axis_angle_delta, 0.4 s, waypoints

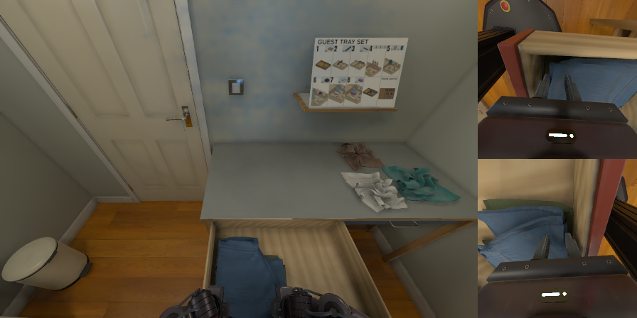R 183 -134 738, 7 16 -98, -100 2 -7, 31. L 184 61 738, 7 -16 -98, 100 -1 7, 30. Base. Head 0 43. Camera 134 -1 1515, 73 0 -68, 0 -100 0

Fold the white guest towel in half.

right position: 0.0 -0.1 4.5; rotation: -0.95 0.28 0.12 0.3
left position: 0.1 0.0 4.5; rotation: 0.06 0.98 0.17 0.3
base: 0.0 0.0 0.0
